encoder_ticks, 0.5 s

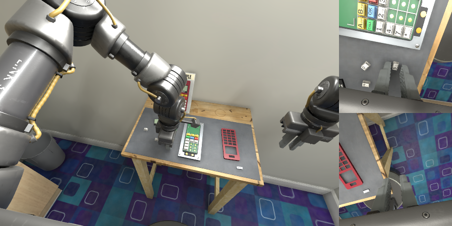R joints 121 45 -123 123 -70 13 -9, 447 -318 111, 0 0 -100, -13 -99 0, 18. L joints 113 1 -129 113 -46 8 -79, 439 65 24, 0 0 -100, -100 10 0, 18. Torso joints 608. Base. Camera 128 13 541, 67 11 -73, 17 -99 0
3426,2561,650,3444,1250,2196,1946,18,3338,2061,575,3333,1523,2141,1150,18,608,0,0,2048

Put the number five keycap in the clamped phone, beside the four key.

3425,2561,650,3443,1250,2196,1946,18,3329,2059,571,3329,1525,2133,1144,18,608,0,0,2048
